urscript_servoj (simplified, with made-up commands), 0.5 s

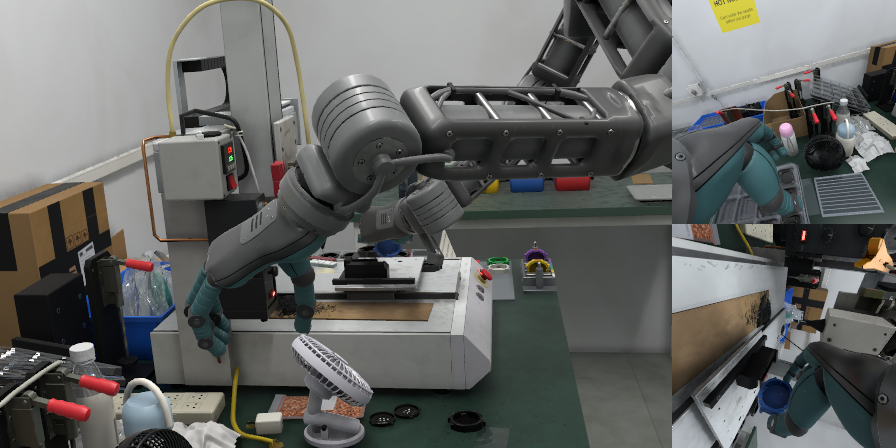R joints 27 3 -85 73 -35 -102 38, 432 -48 236, 25 -86 -44, 96 28 0, 33, tips 15 15 124, 15 81 125, 6 45 63, -10 43 56. L joints -40 30 63 94 78 -66 -17, 230 690 367, 16 -29 -94, -88 -48 0, 60, tips 15 -9 125, 21 -84 125, 5 -84 125, -13 -85 122. Torso joints 621. Base. Camera -168 1271 629, 46 -86 -24, -89 -46 -7
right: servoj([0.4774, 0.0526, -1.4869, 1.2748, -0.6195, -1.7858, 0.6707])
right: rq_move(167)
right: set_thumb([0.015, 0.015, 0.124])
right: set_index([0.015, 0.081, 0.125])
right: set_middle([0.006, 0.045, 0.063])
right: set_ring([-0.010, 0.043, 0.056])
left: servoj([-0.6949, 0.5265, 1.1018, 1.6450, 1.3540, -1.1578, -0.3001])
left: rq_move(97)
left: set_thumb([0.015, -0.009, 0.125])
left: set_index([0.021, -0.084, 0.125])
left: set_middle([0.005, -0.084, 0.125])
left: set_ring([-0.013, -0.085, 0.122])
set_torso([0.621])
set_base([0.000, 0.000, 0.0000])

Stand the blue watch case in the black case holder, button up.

right: servoj([0.4747, 0.0390, -1.4967, 1.2320, -0.6297, -1.7686, 0.6826])
right: rq_move(207)
right: set_thumb([0.015, 0.026, 0.123])
right: set_index([0.017, 0.069, 0.124])
left: rq_move(96)
set_base([0.000, 0.000, -0.0001])
